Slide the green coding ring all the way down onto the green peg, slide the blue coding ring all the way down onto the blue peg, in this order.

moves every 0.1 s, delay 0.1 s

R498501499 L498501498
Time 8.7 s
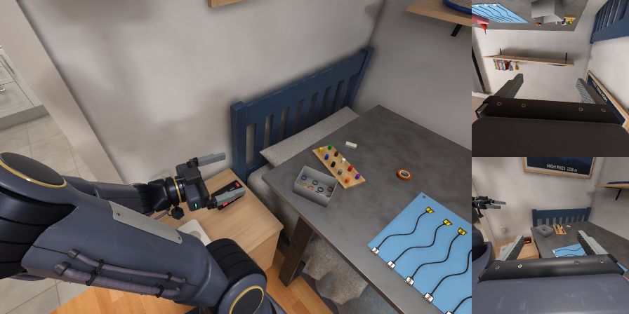C547 R601609261476507597596487525110e572542174 L496616347591508541459496591110e439548276

L498501500
R499500499 L500502500501502502500
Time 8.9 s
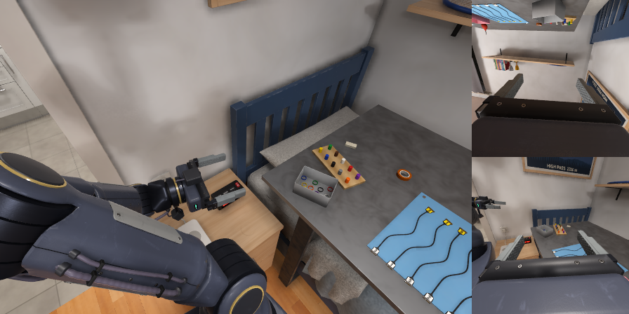C547 R601609261476507597596487525110e572542174 L496616347591508541459496591110e439547276

R499500499 L502504499502505506500
L504507498503508510500e511492516
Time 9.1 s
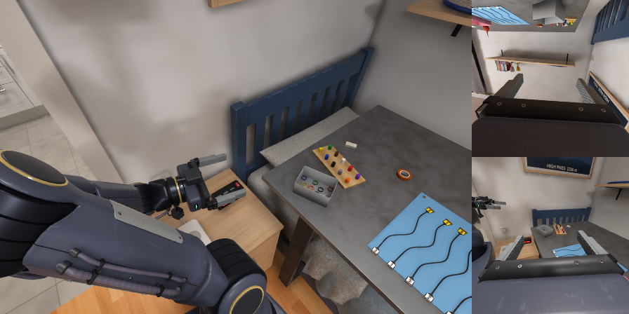C547 R601609261476507597596487525110e572542174 L497616347591510539461495592110e439547276

L506510497503510513500e513491517
L508512496505513516500e516489520
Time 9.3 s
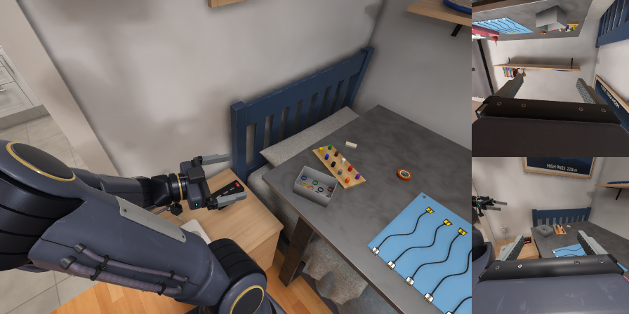C547 R601609261476507597596487525110e572542174 L498618346593517533468489594110e441546277

L508516496506516520500e519488523
L507519497507519523500e523487526
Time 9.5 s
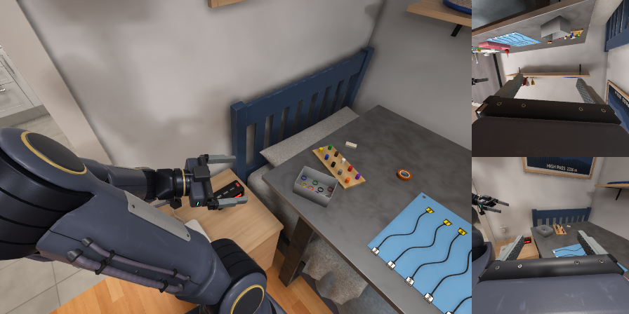C547 R601609261476507597596487525110e572542174 L501621345593528524481482596110e443544279

L504520500508521524500e526487528
L503522502509524527500
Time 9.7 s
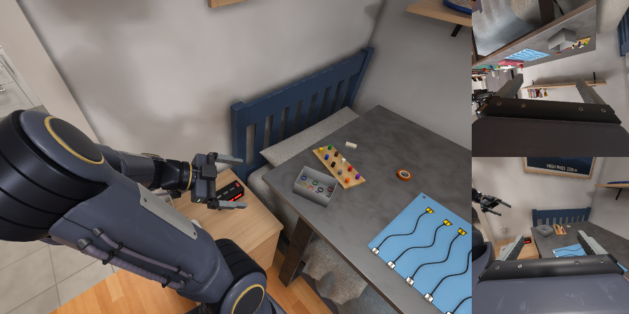C547 R601609261476507597596487525110e572542174 L502625345589544512499475597110e447542282

L502522506510525527500
L501522510512527528500
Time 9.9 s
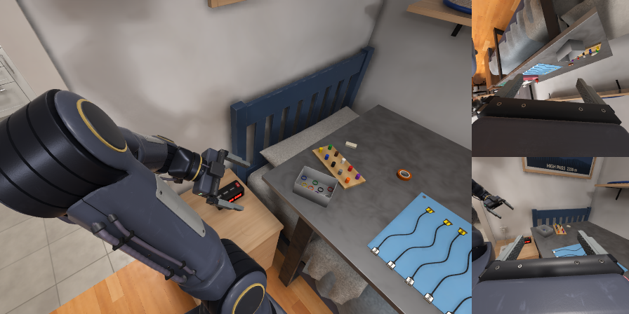C547 R601609261476507597596487525110e572542174 L503630346579561500523470593110e452540286

L502520515513528527500e536491535
L504517520514529526500e541493538
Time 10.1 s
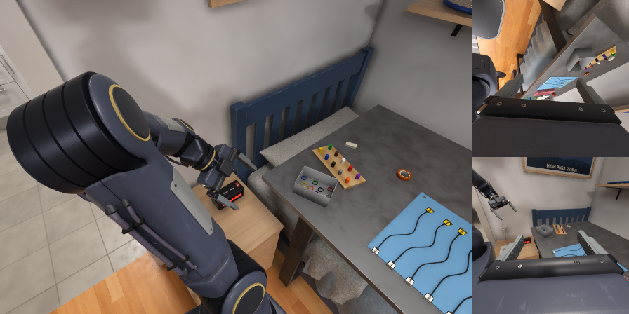C547 R601609261476507597596487525110e571542174 L504634348563577491548469582110e457538291

L509516525515531524500e541496539
L515514529516531522500
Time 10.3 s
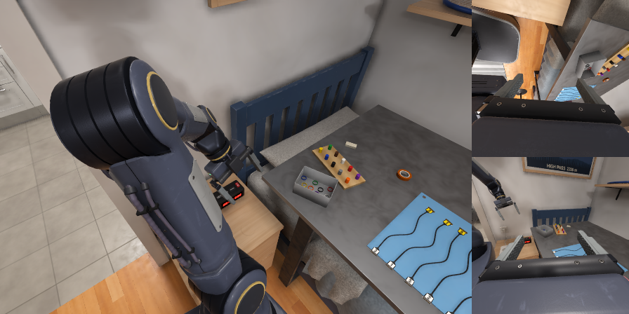C547 R601609261476507597596487525110e571542174 L505638353545589488571473565110e463536297

L522512531516531519500
L530510531515531515500e542506540
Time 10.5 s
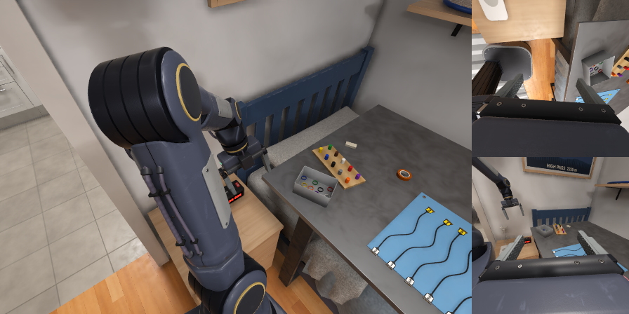C547 R601609261476507597596487525110e571542174 L509641360527596490588480542110e469536302

L537509530515531512500e542509540
L541510526514528509500e538511539
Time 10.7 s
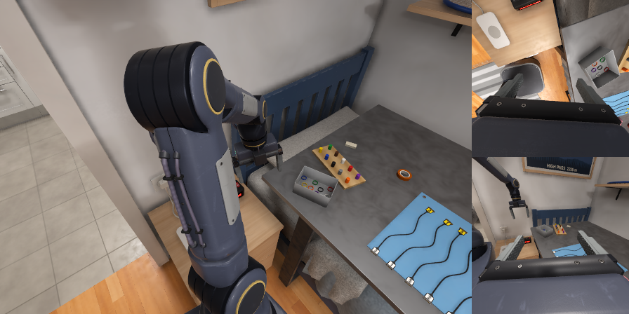C547 R601609261476507597596487525110e571542174 L519643369512599498599488512110e478537311

L548508523514527506500e537514538
L550507519513525503500e535516536
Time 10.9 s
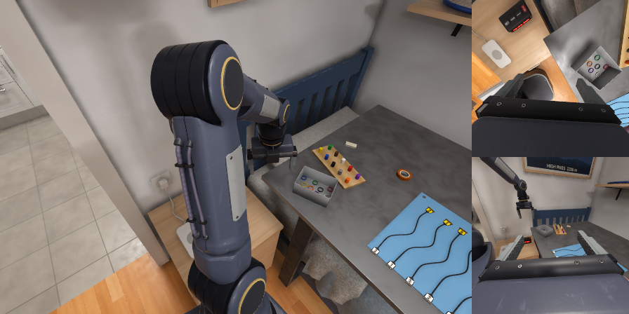C547 R601609261476507597596487525110e571542174 L527645373508600504600492495110e481538314

L549506513511523501500e533517533
L546505509509520499500e531518531
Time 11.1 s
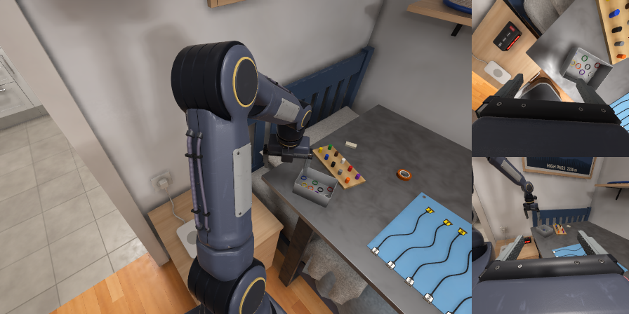C547 R601609261476507597596487525110e571542174 L539646377508599512597496475110e485540319

L542504506508517498500e529518528
L537503503507514497500e526518526
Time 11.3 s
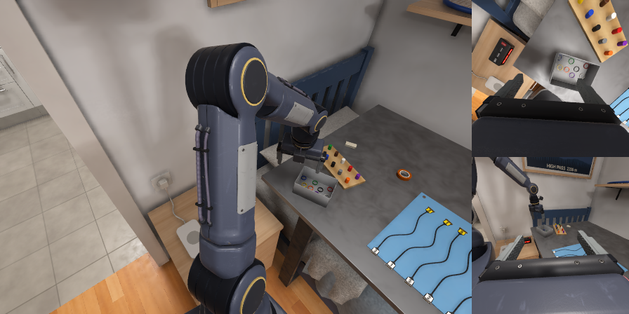C547 R601609261476507597596487525110e571542174 L549647379510598517592497461110e489542323

L530502501505512497500e524517523
L520501500503508498500e522515520
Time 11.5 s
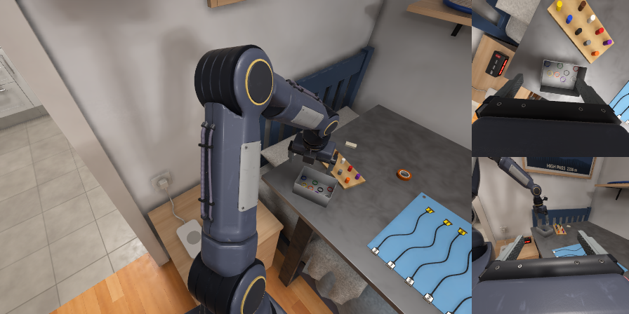C547 R601609261476507597596487525110e571542174 L557648379514597520587497452110e491544327

L513500499502505498500e520514517
L506500499e518512515
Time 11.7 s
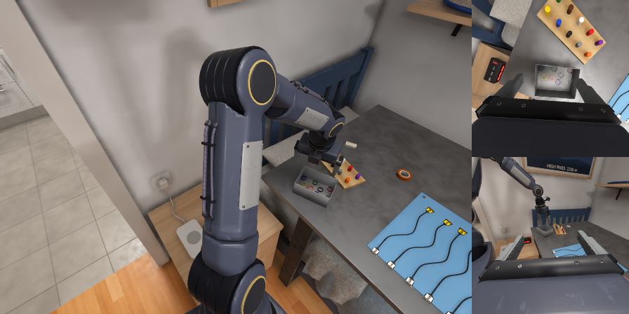C547 R601609261476507597596487525110e571542174 L562648379516596521585497447110e493545328

hold
hold
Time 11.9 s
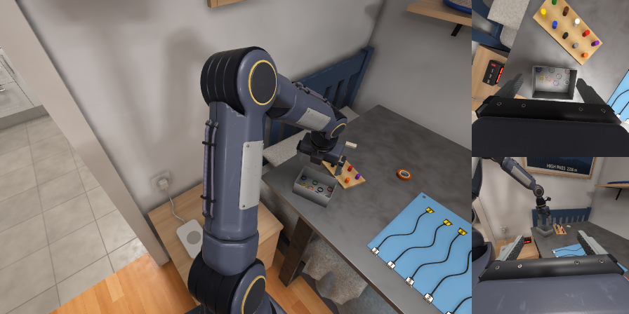C547 R601609261476507597596487525110e571542174 L563648379517596521584497446110e493546329

hold
L499503500499500501460
L500505499498500502460
